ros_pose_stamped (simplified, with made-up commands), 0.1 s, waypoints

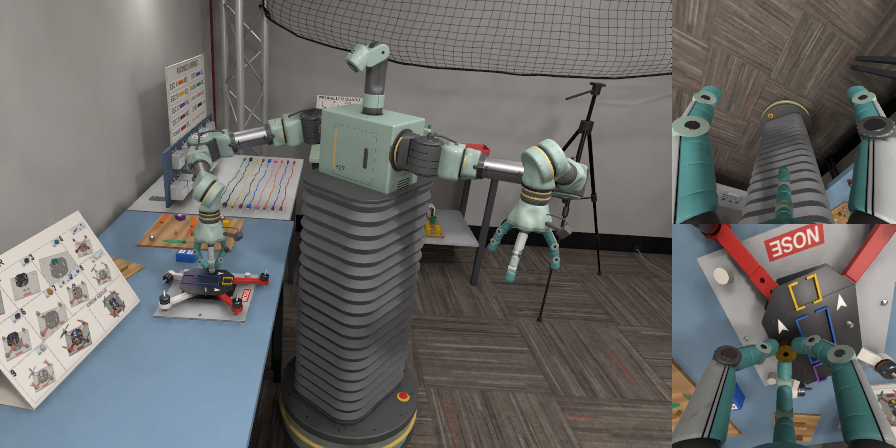R 480 -204 77, 0 0 -100, 99 -10 0, 18, tips 0 -15 146, 16 9 146, -14 9 146. L 204 579 304, 0 0 -100, 99 15 0, 142, tips 0 82 147, 71 -41 147, -71 -41 147. Base. Camera 1244 873 810, -71 -57 -41, -65 76 6
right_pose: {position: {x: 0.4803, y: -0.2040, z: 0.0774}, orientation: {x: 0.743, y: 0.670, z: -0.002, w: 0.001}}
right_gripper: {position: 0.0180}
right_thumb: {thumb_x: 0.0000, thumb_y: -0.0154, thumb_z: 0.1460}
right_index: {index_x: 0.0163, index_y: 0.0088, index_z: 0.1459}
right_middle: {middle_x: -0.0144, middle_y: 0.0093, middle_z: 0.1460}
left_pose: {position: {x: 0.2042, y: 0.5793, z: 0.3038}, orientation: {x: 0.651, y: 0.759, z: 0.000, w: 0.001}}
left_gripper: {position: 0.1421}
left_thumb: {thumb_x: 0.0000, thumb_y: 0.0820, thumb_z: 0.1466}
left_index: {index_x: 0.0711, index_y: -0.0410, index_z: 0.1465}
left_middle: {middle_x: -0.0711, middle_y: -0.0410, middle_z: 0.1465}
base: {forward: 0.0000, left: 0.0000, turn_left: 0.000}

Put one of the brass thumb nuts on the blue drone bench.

right_pose: {position: {x: 0.4807, y: -0.2035, z: 0.0810}, orientation: {x: 0.745, y: 0.667, z: 0.000, w: 0.001}}
right_gripper: {position: 0.0039}
right_thumb: {thumb_x: 0.0010, thumb_y: -0.0038, thumb_z: 0.1401}
right_index: {index_x: -0.0011, index_y: -0.0017, index_z: 0.1358}
right_middle: {middle_x: -0.0008, middle_y: 0.0037, middle_z: 0.1398}
left_pose: {position: {x: 0.2045, y: 0.5787, z: 0.3040}, orientation: {x: 0.654, y: 0.757, z: 0.001, w: 0.001}}
base: {forward: 0.0001, left: 0.0003, turn_left: -0.001}
